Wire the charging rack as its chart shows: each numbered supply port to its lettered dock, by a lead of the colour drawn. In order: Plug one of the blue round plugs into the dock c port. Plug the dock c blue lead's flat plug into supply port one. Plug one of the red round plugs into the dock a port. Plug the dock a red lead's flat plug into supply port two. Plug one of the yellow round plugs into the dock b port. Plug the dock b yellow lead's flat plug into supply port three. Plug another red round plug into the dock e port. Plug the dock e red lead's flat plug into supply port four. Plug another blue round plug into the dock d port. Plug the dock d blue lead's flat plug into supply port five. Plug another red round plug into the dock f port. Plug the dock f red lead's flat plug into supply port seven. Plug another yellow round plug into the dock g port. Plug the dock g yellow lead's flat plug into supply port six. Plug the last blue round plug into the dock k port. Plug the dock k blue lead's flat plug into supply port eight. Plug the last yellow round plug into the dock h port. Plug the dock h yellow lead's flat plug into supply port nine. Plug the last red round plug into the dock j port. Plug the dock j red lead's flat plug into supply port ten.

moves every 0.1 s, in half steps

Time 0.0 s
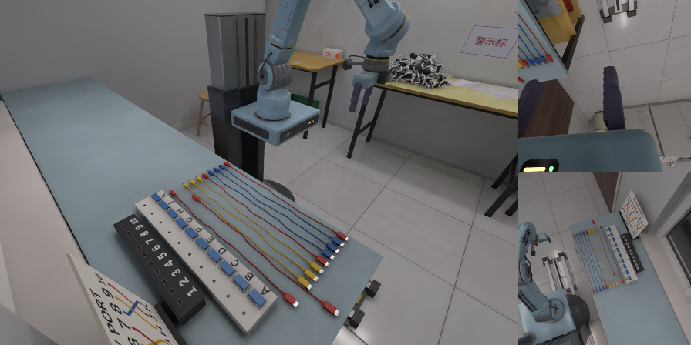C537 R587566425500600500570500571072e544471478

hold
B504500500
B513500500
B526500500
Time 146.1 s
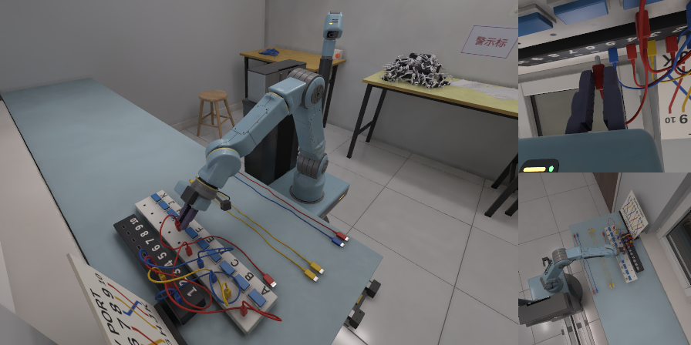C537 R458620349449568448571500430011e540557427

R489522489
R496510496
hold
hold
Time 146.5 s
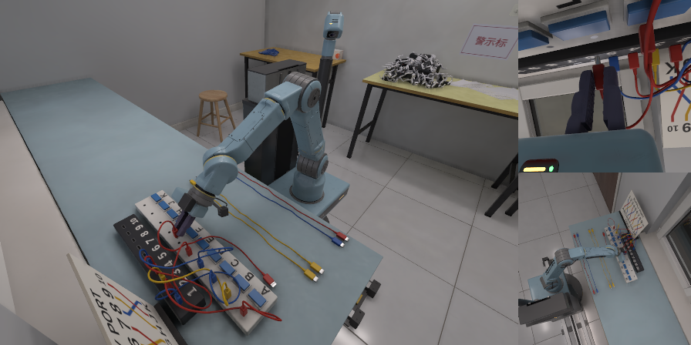C537 R457623348449568448571500430011e538558426

hold
R500508500497500503500
R500518500496500504500
R500522500497500503500
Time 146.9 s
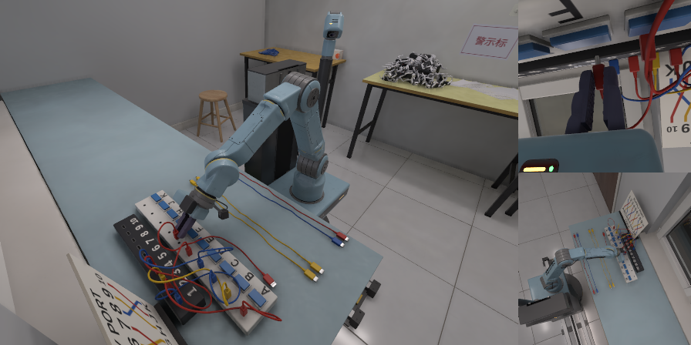C537 R457626347447566446572500430011e537558426

R501520501499500501500
R501518501
R501520499
R500522500
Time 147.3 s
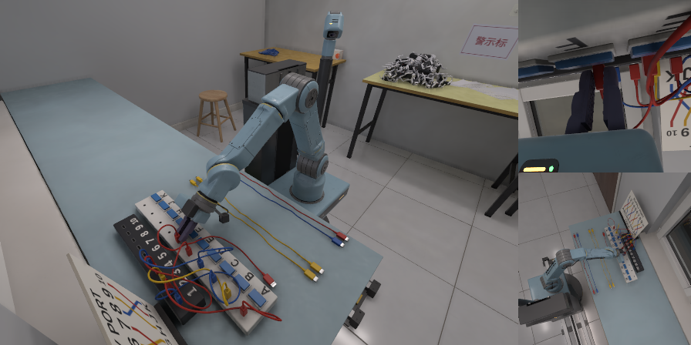C537 R457629348447565446571500430011e536559425

R500524500
R500522500
hold
hold
hold
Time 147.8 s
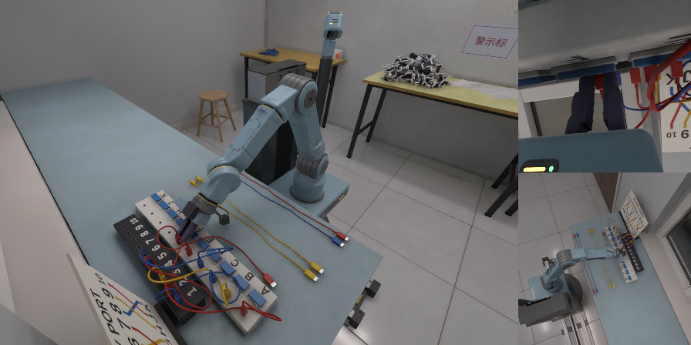C537 R457631348446565446572500430011e535559425

R500504500
R500496500
hold
hold
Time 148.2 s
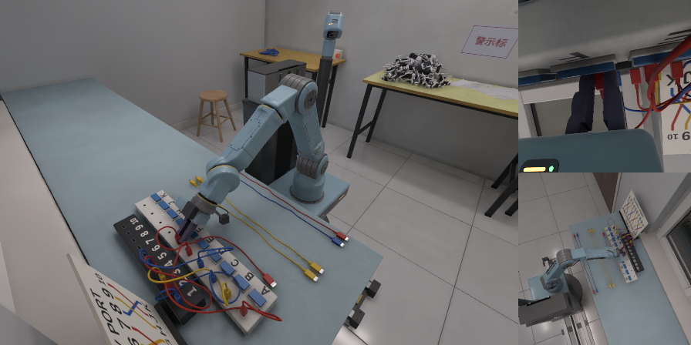C537 R457631348447566446571500430011e536559425

R500494500499500501510
R500494500499500501508
hold
R500502500
hold
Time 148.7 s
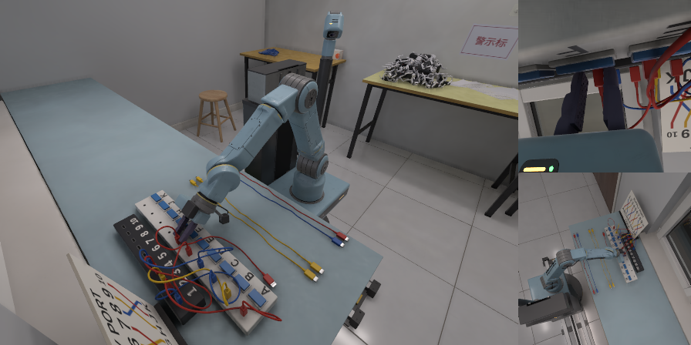C537 R457630347447565446571500430019e536559425

hold
R503502500
R507496504
R514486511
R526468525
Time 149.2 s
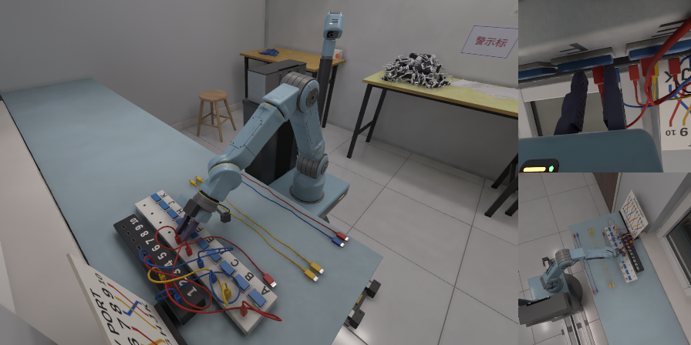C537 R458629349447565446571500430019e537558427

R534456536501500499500
R539452541501504493500
R537458536500508486500
R533464532500514477500
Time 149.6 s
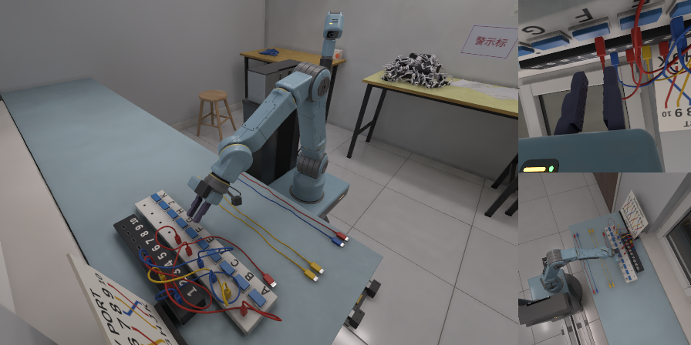C537 R466619357449568448569497428019e547552435

R526472528500518469500
R527474524498518467500
R526472525500518469500
R526474525501518467500
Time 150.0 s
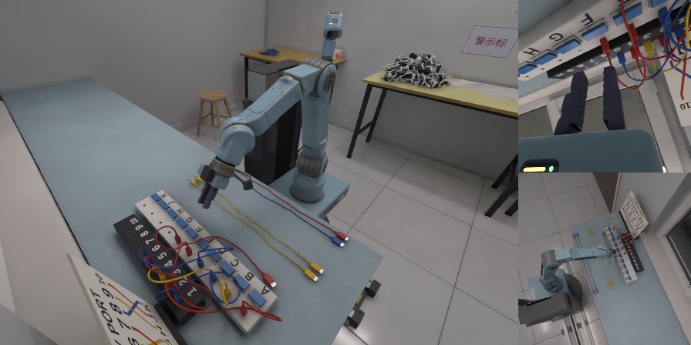C537 R473613363459578453556481419019e551550439

R527474524501520467500
R528476520500518469500
R527478512498518467500
R525486494500520466500
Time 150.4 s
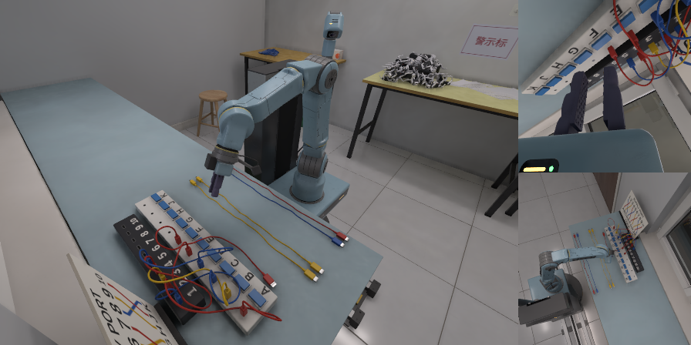C537 R479607367473586458538469413019e553550442

R527496476501520467500
R526502464500518469500
R526502462498518467500
R528500460500518466500
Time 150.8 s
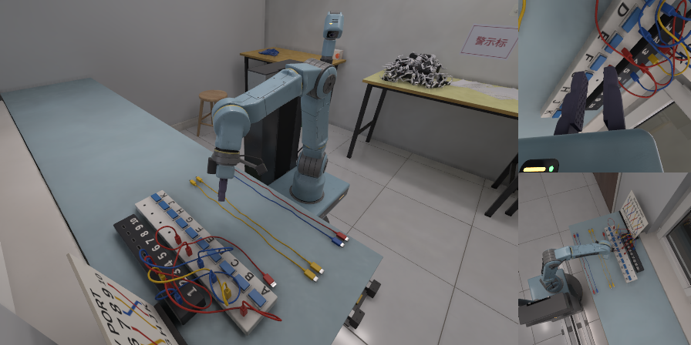C537 R485607361489591460516462409019e550552435

R528500460498518467500
R528502460498520467500
R528502460498520467500
R528500460498518467500
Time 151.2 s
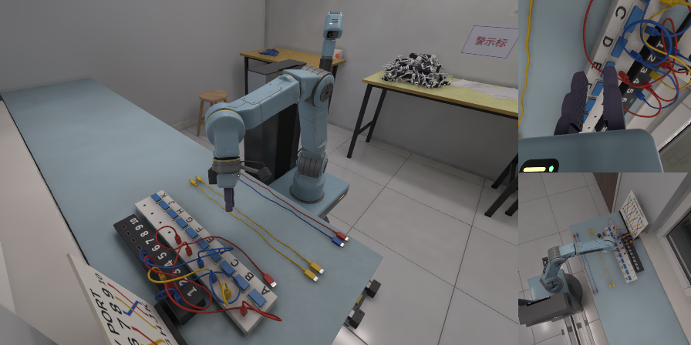C537 R491607352506591460492460409019e547555428

R526500462498518467500
R528500460498518467500
R528500460498518467500
R528498460500518469500
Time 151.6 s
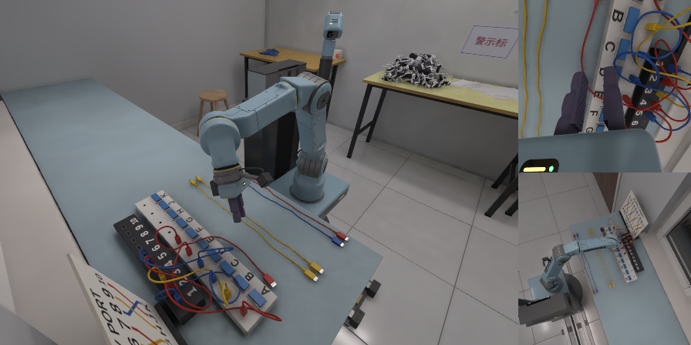C537 R497607343522587457470464412019e544558422

R525500460501520467500
R521510467498520467500
R517522477498518467500
R511532486498518467500
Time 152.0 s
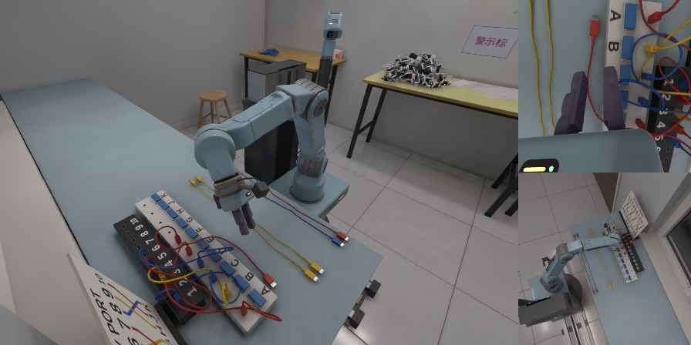C537 R502609336537580453450474418019e541562417

R507540490498518467500
R507540493498520467500
R507542493500520469500
R507542493498518470500
